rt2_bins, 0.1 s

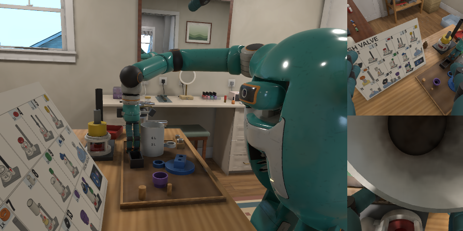R 481 -212 33, 0 0 -100, -13 99 0, 47, tips 0 -32 145, 12 31 147, -12 32 147. L 425 231 425, 70 -45 -56, -57 -82 -4, 126, tips 0 75 145, 12 -74 147, -12 -74 147. Base. Camera 495 589 333, -19 -95 -23, -98 18 5

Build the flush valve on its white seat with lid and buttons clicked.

0 127 128 127 128 128 128 160 128 128 128 128 128 128 128 128 128 128 128 128 128 128 128 0 128 128 128 128 128 128 128 128 128 128 128 128
